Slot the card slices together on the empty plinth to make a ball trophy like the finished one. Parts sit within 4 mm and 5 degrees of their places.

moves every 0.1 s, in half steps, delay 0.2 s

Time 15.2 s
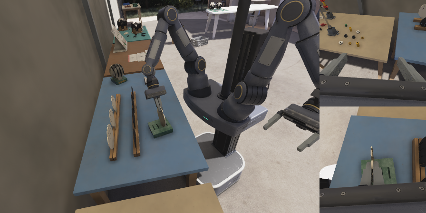C538 R492646420524574437406500465002e508544498 L596620342420547462464513592110e614534407

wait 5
R500500502500500500510
hold
hold
hold
hold
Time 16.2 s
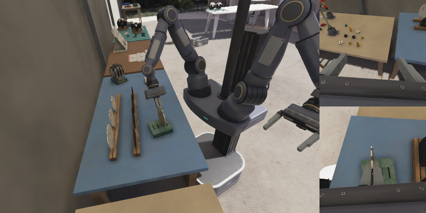C538 R491646420524574437406500465002e508544499 L596620342420547462464513592110e614534407

R502498500
R502494502
R498486508
R494472516
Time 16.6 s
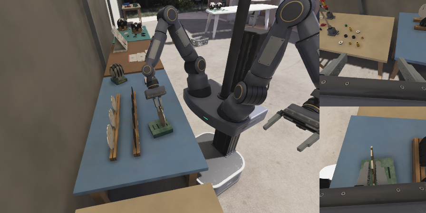C538 R491646420524574437406500465012e508544498 L596620342420547462464513592110e614534407

R488448528
R478432538500500500511
R456436538500502500500
R430454530500506500530
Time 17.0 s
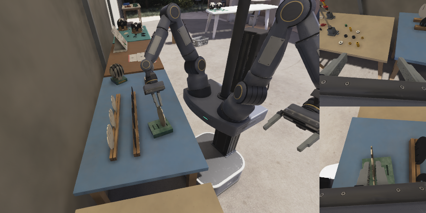C538 R489638424524574437406500465012e512542502 L596620342420547462464513592110e614534407

R400478521500510500500
R380500513500510500540
R368512507500512500530
R364516507500514500520
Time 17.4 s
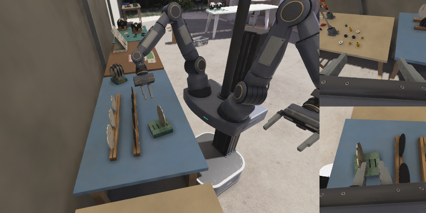C538 R473630429520574436405500469031e514541505 L596620342420547462464513592110e614534407

R370516507500514500500
R370516507500512500500
R384514505498512500500
R396512505498510502500
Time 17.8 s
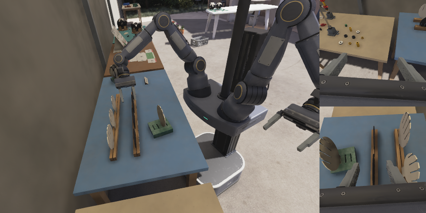C538 R445634431515574435402501478058e500549498 L595620342420547462464513592110e614534407

R428506502500508502500
R458502500500506502503
R482500500
hold
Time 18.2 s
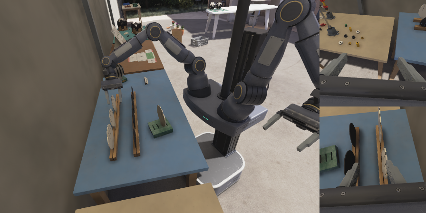C538 R426636431511574434401501484058e488560493 L595620342420547462464513592110e614534407

hold
hold
hold
hold
hold
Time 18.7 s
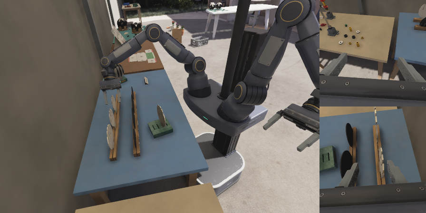C538 R425636431510574434401500485061e487561492 L595620342420547462464513592110e614534407

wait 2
R500504496500500500494
R494512490500500500480
R486526482
R480536476500500500462
R482542472
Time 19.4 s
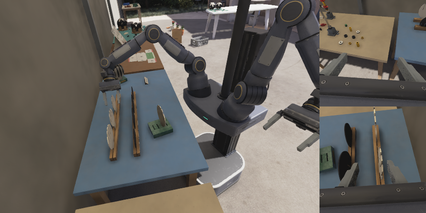C538 R423638430510574434401500485061e486562491 L596620342420547462464513592110e614534407

R490542472500500500469
R496534478
R500522486
hold
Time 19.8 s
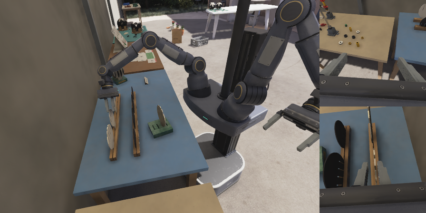C538 R420647424511574434401500484017e481569487 L595620342420547462464513592110e614534407

hold
hold
R502500500500500500483
hold
hold
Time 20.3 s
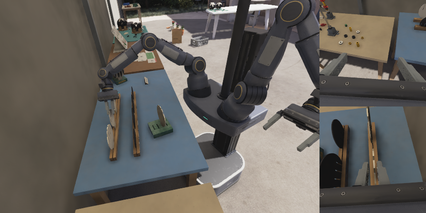C538 R420649423510574434401500485017e480571486 L596620342420547462464513592110e614534407

hold
hold
hold
hold
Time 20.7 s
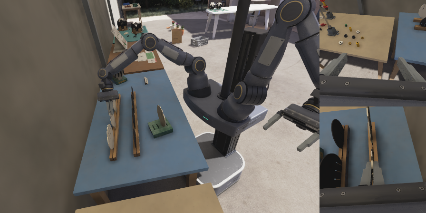C538 R420649423510574434401500485002e480571486 L595620342420547462464513592110e614534407

R502498502
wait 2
R502484502
R502466502
R502436502
R506412502
R520390506500498500500
